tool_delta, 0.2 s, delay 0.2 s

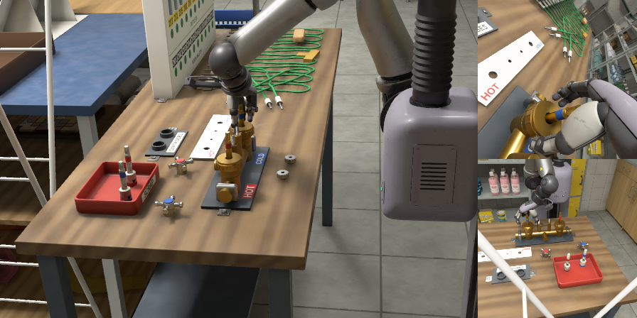R -29 602 1392, 0 100 0, 32 0 95, 59, tips 13 4 104, 20 75 105, 5 75 105, -9 34 53. Base. Camera 1495, -3 44 90, 100 6 0

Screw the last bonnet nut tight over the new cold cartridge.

R499499500500499427499t500501500i500500500m501499500r500500501 B500500500
